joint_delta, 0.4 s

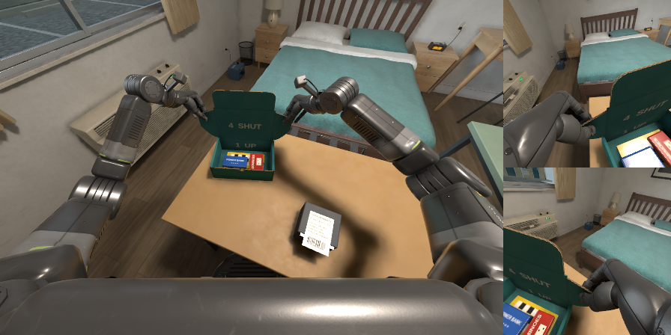R joints 61 39 -55 94 54 -62 60, 583 -127 996, 3 47 -88, 100 -7 0, 0, tips 15 38 125, 21 52 126, 4 52 126, -13 52 122, -28 53 109. L joints 50 29 -25 83 54 -74 27, 606 178 995, -3 -47 -88, -100 7 0, 0, tips 15 -37 125, 21 -52 126, 4 -52 126, -13 -52 122, -28 -52 109. Torso joints 329. Base. Head 0 54. Camera 74 0 1410, 57 0 -82, 0 -100 0

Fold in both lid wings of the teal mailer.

R497499500509483493524500t506543473i498474486m501488494r501494497l500496500 L497501500509491499515500t506457473i498525487m501512493r502509497l500503500 B500500500
